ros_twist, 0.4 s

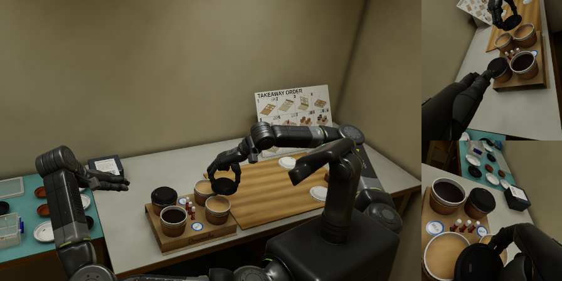R 492 -24 159, 0 0 -100, 69 73 0, 64, tips 15 6 125, 24 85 126, 6 86 125, -10 41 62, -22 40 56. L 501 399 219, 0 0 -100, -43 90 0, 30, tips 56 -104 75, 26 -143 96, 4 -153 102, -18 -145 97, -40 -123 85. Base. Camera -311 611 933, 70 -49 -51, -54 -84 7

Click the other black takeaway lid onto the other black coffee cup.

right_twist: {linear: {x: -0.009, y: 0.234, z: 0.038}, angular: {x: 0.00, y: 0.01, z: 0.09}}
right_gripper: {position: 0.062}
right_thumb: {thumb_x: 0.000, thumb_y: 0.000, thumb_z: 0.000}
right_index: {index_x: 0.000, index_y: 0.000, index_z: 0.000}
right_middle: {middle_x: 0.000, middle_y: 0.000, middle_z: 0.000}
right_ring: {ring_x: 0.000, ring_y: 0.000, ring_z: 0.000}
right_little: {little_x: 0.000, little_y: 0.000, little_z: 0.000}
left_twist: {linear: {x: 0.000, y: 0.000, z: 0.000}, angular: {x: 0.00, y: 0.00, z: 0.00}}
left_gripper: {position: 0.029}
left_thumb: {thumb_x: 0.000, thumb_y: 0.000, thumb_z: 0.000}
left_index: {index_x: 0.000, index_y: 0.000, index_z: 0.000}
left_middle: {middle_x: 0.000, middle_y: 0.000, middle_z: 0.000}
left_ring: {ring_x: 0.000, ring_y: 0.000, ring_z: 0.000}
left_little: {little_x: 0.000, little_y: 0.000, little_z: 0.000}
cmd_vel: {linear: {x: 0.000, y: 0.000}, angular: {z: 0.000}}
